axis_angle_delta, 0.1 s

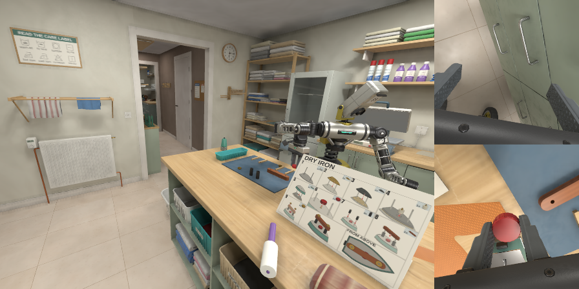R 494 -407 1043, 0 -1 -100, -88 -48 0, 32. L 445 194 762, 29 -30 -91, 19 -91 36, 110. Base. Camera 1513 -686 1440, -94 -16 -29, -18 98 4

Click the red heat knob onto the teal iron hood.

right position: -1.6 5.3 1.8; rotation: 0.75 0.14 -0.65 0.6; gripper: 1.6
left position: 0.0 0.0 0.0
base: 0.0 0.0 0.0
